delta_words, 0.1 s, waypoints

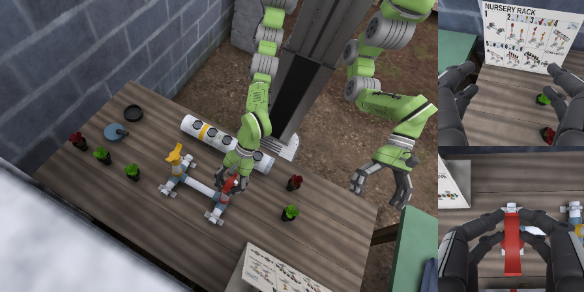R 93 800 289, -24 87 -44, -88 0 48, 15, tips 18 -14 145, 18 17 146, -18 21 146, -18 -19 145. L 504 658 224, -26 62 -74, -94 0 33, 97, tips 18 56 147, 18 -57 147, -18 -57 147, -18 57 147. Base. Camera 1825, 7 87 49, 100 -8 0

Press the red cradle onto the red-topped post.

R down 4 away 2 tipaway 1 open 8t500494500i500506500m500506500r500494500 L left 1 near 1 open 1t500500500i500500500m500500500r500500500 B500501500
